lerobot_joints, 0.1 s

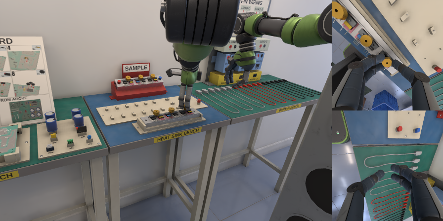R joints 4 -6 96 -7 -110 -9, 432 -263 119, 34 -4 -94, 94 10 33, 13, tips 0 -16 146, 12 15 147, -12 14 146. L joints -34 -2 81 12 -40 162, 420 -24 60, 0 0 -100, 70 -72 0, 14, tips 0 17 145, 12 -14 147, -12 -14 147. Torso joints 829. Base. Camera -190 427 392, 77 -46 -43, -48 -87 7
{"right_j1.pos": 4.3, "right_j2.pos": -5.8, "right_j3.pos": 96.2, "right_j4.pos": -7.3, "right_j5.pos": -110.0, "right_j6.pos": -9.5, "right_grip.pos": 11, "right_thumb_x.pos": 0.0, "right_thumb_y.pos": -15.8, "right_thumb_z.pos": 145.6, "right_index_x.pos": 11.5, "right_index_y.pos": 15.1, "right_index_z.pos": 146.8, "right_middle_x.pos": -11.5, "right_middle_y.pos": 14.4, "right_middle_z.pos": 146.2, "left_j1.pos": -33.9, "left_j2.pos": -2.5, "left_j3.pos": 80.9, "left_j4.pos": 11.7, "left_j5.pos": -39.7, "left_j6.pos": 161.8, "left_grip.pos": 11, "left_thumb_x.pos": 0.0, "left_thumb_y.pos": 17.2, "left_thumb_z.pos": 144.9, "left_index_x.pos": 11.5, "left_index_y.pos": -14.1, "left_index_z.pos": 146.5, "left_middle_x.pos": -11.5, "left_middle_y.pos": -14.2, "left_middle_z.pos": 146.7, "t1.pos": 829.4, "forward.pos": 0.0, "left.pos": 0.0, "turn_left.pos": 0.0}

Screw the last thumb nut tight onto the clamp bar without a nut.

{"right_j1.pos": 4.3, "right_j2.pos": -5.8, "right_j3.pos": 96.2, "right_j4.pos": -7.3, "right_j5.pos": -110.0, "right_j6.pos": -9.5, "right_grip.pos": 11, "right_thumb_x.pos": 0.0, "right_thumb_y.pos": -15.7, "right_thumb_z.pos": 145.6, "right_index_x.pos": 11.5, "right_index_y.pos": 14.6, "right_index_z.pos": 146.2, "right_middle_x.pos": -11.5, "right_middle_y.pos": 15.5, "right_middle_z.pos": 146.1, "left_j1.pos": -31.4, "left_j2.pos": -1.7, "left_j3.pos": 80.1, "left_j4.pos": 25.0, "left_j5.pos": -44.7, "left_j6.pos": 139.6, "left_grip.pos": 0, "left_thumb_x.pos": 0.0, "left_thumb_y.pos": 13.8, "left_thumb_z.pos": 143.9, "left_index_x.pos": 11.5, "left_index_y.pos": -12.0, "left_index_z.pos": 145.5, "left_middle_x.pos": -11.5, "left_middle_y.pos": -11.7, "left_middle_z.pos": 145.7, "t1.pos": 829.5, "forward.pos": 0.1, "left.pos": 0.0, "turn_left.pos": 0.0}
